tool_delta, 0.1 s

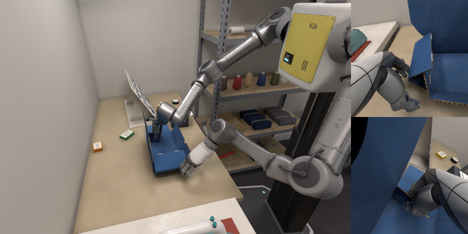R -117 661 885, -14 98 -13, -22 10 97, 0, tips 17 42 134, 24 57 136, 6 56 134, -11 52 131. L 64 644 648, -17 94 31, 73 -10 68, 67, tips 12 -10 134, 24 -93 136, 6 -92 135, -11 -93 132. Base. Camera 700, 0 51 86, 100 0 0

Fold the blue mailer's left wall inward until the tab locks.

R498500508500498500500t502522491i497485494m500498499r500496499 L517509502511501492501t500500500i500500500m500500500r500500500 B500500500
